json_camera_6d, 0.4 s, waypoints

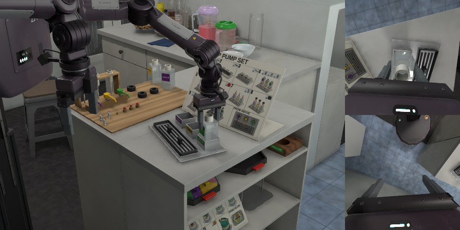R -222 10 995, 1 90 43, 31 -41 86, 110. L 134 34 1510, 1 90 43, -92 18 -36, 55. Base. Camera 783, -1 -90 -43
{"right": {"position": [-0.222, 0.010, 0.995], "rotation": [-0.950, -0.124, 0.285, 0.311, -0.412, 0.856], "gripper": 0.110}, "left": {"position": [0.134, 0.034, 1.510], "rotation": [0.401, 0.386, -0.831, -0.916, 0.179, -0.359], "gripper": 0.055}, "base": [0.000, 0.000, 0.000]}

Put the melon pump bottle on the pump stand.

{"right": {"position": [-0.223, 0.010, 0.995], "rotation": [-0.950, -0.123, 0.286, 0.311, -0.413, 0.856], "gripper": 0.110}, "left": {"position": [0.134, 0.038, 1.512], "rotation": [0.400, 0.386, -0.831, -0.916, 0.178, -0.359], "gripper": 0.076}, "base": [0.000, 0.000, 0.000]}
